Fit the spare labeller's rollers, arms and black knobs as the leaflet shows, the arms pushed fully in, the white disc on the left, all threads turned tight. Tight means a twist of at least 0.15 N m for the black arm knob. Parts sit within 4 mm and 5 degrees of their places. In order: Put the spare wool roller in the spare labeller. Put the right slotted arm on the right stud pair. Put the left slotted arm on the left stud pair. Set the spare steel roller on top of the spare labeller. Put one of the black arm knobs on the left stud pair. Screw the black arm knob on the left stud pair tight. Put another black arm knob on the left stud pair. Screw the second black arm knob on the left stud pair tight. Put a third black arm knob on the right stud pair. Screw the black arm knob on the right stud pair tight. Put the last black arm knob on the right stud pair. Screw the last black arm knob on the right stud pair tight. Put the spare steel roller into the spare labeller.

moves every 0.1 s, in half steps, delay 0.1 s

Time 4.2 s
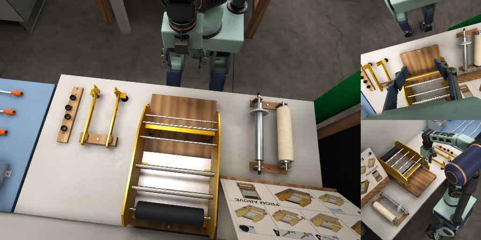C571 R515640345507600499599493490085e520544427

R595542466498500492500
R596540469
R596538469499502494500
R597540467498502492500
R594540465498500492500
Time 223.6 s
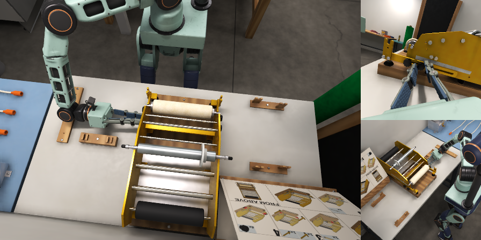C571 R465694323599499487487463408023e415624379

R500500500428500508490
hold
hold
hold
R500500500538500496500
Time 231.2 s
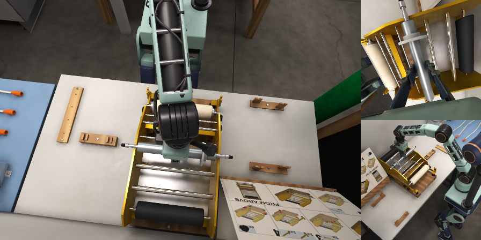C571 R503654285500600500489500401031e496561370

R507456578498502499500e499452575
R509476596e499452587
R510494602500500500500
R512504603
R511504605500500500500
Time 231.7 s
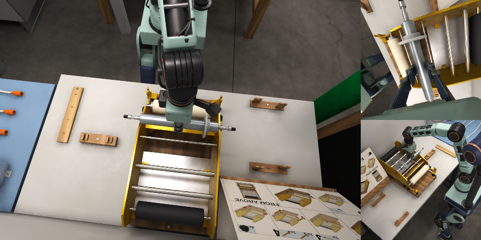C571 R506650310499600498488498401031e496549393

R509502604
R510504602
R511518597500500500500
R510534592
R507556574
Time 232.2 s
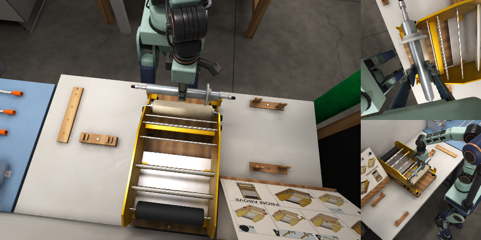C571 R509655338499600496488496401031e495544416

R505572551
R502574530500500500500
R502562516
R502540508
R501524506
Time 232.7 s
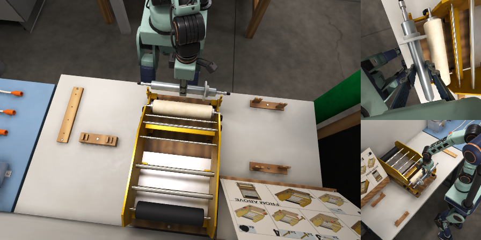C571 R510673346499600496488496401031e496544412

R501508503
R500500500
hold
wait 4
R502508497
R503520495499498497500
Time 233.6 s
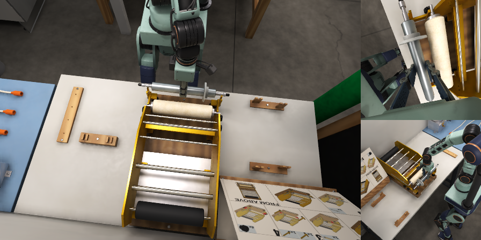C571 R510674346499600496488496401031e496544410

R503522495
R500518496
R501516498
R500514500
R500510500
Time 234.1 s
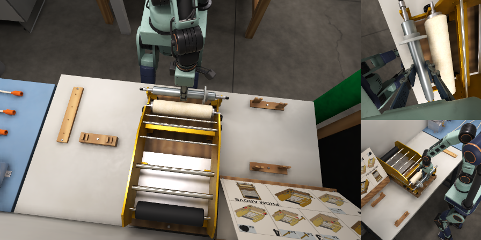C571 R511681345500600496488496401031e497546404

R500508500
R500504500
R500500500501500498500
hold
hold
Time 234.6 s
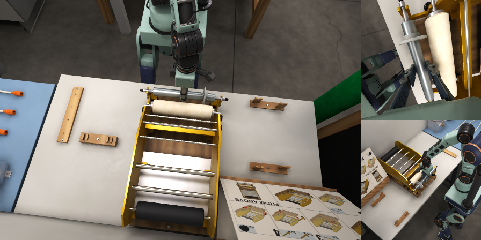C571 R511682345500600497489497401032e497546403

R500498500
hold
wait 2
R500500500500500500510
R500500500500500500508
hold
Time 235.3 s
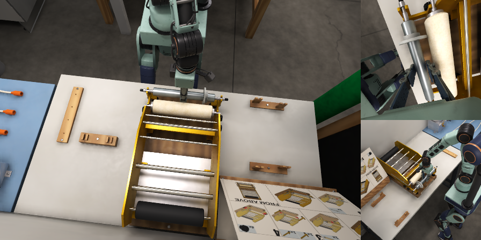C571 R511682344500600497488497401040e497546403

hold
hold
R501482503
R501460503
R501438503
R499430502
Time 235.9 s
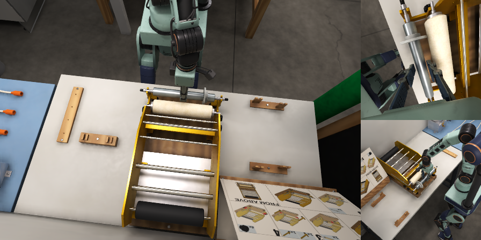C571 R510676345500600497488497401040e496544410

R499452502
R500482500
hold
hold
hold
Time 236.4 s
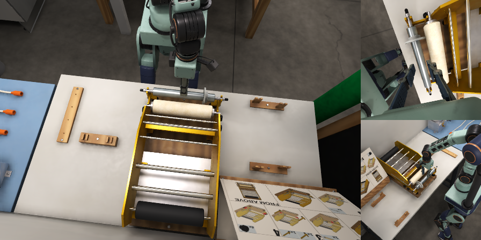C571 R510668345500600497488497401040e495544415

hold
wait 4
R500494500500500500531
R500466500e481498521
R499436502
R502418501
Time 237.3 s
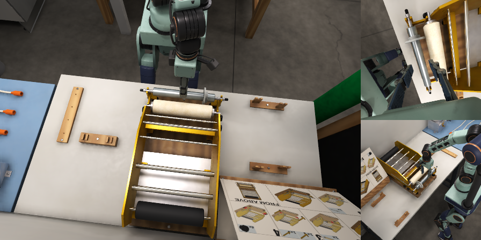C571 R510665345499600497488497401060e495544416

R502412501
R499440502
R500470500
hold
R500496500500500500500
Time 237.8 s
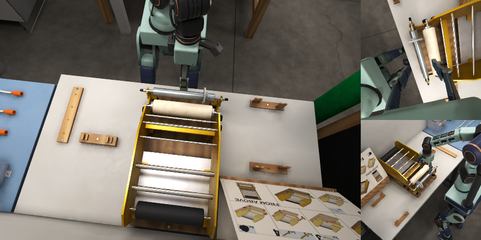C571 R511650345500600497488497401071e488544424

hold
hold
hold
hold
hold
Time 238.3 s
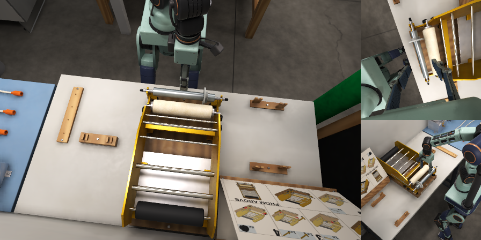C571 R510650345500600497488497401071e488544424

hold
hold
hold
hold
hold
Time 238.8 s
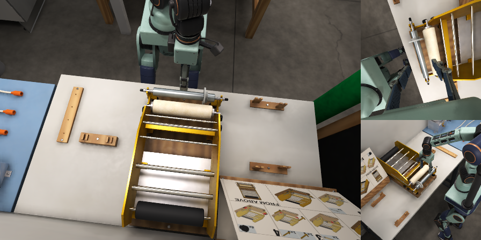C571 R510650345500600497488497401071e488544424

done
